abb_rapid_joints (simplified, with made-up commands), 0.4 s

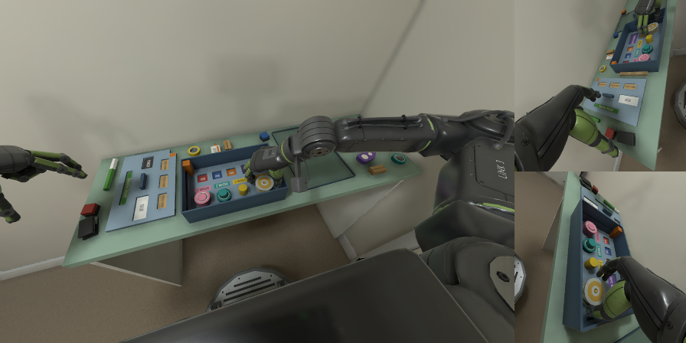R joints 87 59 -91 134 69 -54 18, 374 -118 844, 9 -6 -99, 50 87 0, 59, tips 15 8 124, 24 82 125, 6 82 125, -10 43 56, -22 41 52. L joints 28 72 5 116 98 -91 -12, 381 340 966, 0 0 -100, -72 70 0, 96, tips 15 12 123, 24 -105 124, 6 -106 125, -10 -40 66, -21 -39 60. Torso joints 304. Base. Head -15 52. Camera 94 -19 1265, 60 -17 -79, -27 -96 0
T_ROB_R: MoveAbsJ [86.8,59.4,-91.3,133.8,69.3,-54.2,17.9], v10, fine, tool0;
T_ROB_R: g_MoveTo 59.2;
T_ROB_R: Set_thumb [15.2,8.0,124.5];
T_ROB_R: Set_index [23.9,82.1,125.4];
T_ROB_R: Set_middle [5.9,82.3,125.2];
T_ROB_R: Set_ring [-10.4,42.8,56.4];
T_ROB_R: Set_little [-22.0,41.3,51.6];
T_ROB_L: MoveAbsJ [28.1,72.1,4.5,116.1,98.1,-91.0,-11.5], v10, fine, tool0;
T_ROB_L: g_MoveTo 96.0;
T_ROB_L: Set_thumb [15.1,12.3,123.0];
T_ROB_L: Set_index [24.0,-105.4,124.4];
T_ROB_L: Set_middle [5.9,-106.2,125.3];
T_ROB_L: Set_ring [-9.9,-39.9,66.5];
T_ROB_L: Set_little [-21.0,-39.1,59.9];
Set_torso [303.6];
Set_base [0.0,0.0,0.0];
Set_head [-15.5,51.8];

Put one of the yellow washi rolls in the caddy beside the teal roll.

T_ROB_R: MoveAbsJ [92.7,64.9,-86.1,132.1,82.7,-58.8,11.2], v200, fine, tool0;
T_ROB_R: g_MoveTo 52.0;
T_ROB_R: Set_thumb [15.3,12.6,124.5];
T_ROB_R: Set_index [23.7,78.9,125.4];
T_ROB_R: Set_middle [6.5,79.9,125.2];
T_ROB_R: Set_ring [-9.5,40.4,65.7];
T_ROB_R: Set_little [-20.9,38.6,59.2];
T_ROB_L: MoveAbsJ [28.2,72.1,4.4,116.1,98.1,-91.0,-11.5], v10, fine, tool0;
T_ROB_L: Set_thumb [15.0,12.0,123.1];
T_ROB_L: Set_index [24.0,-105.4,124.3];
T_ROB_L: Set_middle [6.0,-106.2,125.3];
T_ROB_L: Set_ring [-10.0,-40.2,66.5];
T_ROB_L: Set_little [-21.4,-39.2,60.2];
Set_base [0.0,-0.1,0.0];
